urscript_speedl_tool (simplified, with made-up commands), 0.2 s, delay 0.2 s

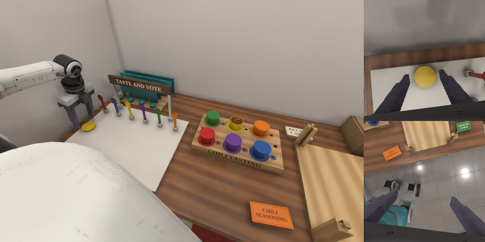R 340 140 -84, 0 100 0, 74 0 -68, 128. L -432 467 521, -23 97 8, 31 0 95, 72. Base. Head 43 42. Camera 527, 0 67 74, 100 0 0

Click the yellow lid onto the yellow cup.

right: speedl(in_tool([0.000, 0.000, 0.000, 0.00, 0.00, 0.00]), a=5)
right: rq_move(0)
left: speedl(in_tool([-0.016, 0.002, 0.066, 0.00, 0.00, 0.00]), a=5)
left: rq_move(112)
set_base([0.000, 0.000, 0.00])
set_head([0.00, 0.00])
